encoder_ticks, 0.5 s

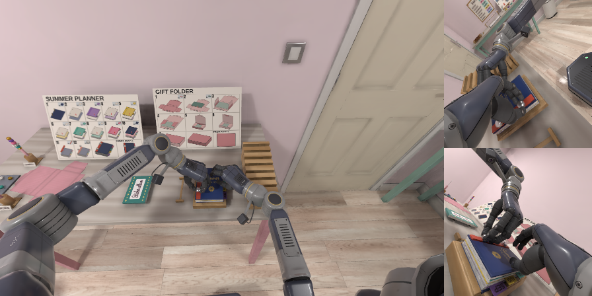R joints -39 6 39 82 86 -45 -93, 538 -19 77, 55 55 -64, 45 45 77, 24, tips 15 28 124, 24 66 126, 6 66 125, -10 40 66, -21 39 60. L joints 29 64 -82 68 97 -71 -69, 500 54 69, 0 0 -100, 17 99 0, 12, tips 16 -33 124, 24 -60 125, 6 -60 125, -10 -43 56, -22 -42 51. Torso joints 599. Base. Camera 114 -6 663, 71 -6 -70, -8 -100 0
1607,2111,2496,2985,3032,1532,995,24,15,28,124,24,66,126,6,66,125,-10,40,66,-21,39,60,2384,2771,1116,2821,3147,1238,1263,12,16,-33,124,24,-60,125,6,-60,125,-10,-43,56,-22,-42,51,599,0,0,2048

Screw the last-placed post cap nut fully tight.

1606,2111,2496,2978,3032,1533,990,36,14,15,125,24,66,125,6,66,125,-10,40,65,-21,39,60,2461,2753,1072,2947,3034,1364,1539,20,16,-29,124,24,-64,125,6,-64,125,-11,-43,56,-21,-41,51,599,0,0,2048
